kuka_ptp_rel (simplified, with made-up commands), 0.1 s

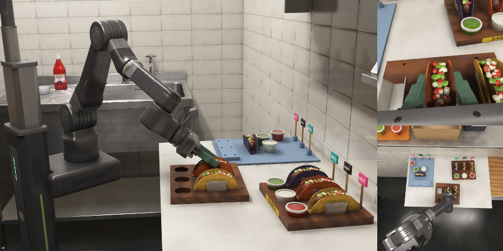R joints 89 47 64 56 48 -84, 177 -685 81, 63 -47 -63, -60 -80 0, 41. Torso joints 418. Base. Camera -702 -1663 561, 60 75 -27, 78 -63 -2

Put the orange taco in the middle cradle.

PTP_REL {A1 0.01, A2 0.25, A3 0.04, A4 0.22, A5 -0.15, A6 -0.33}
GRIP(39.0)
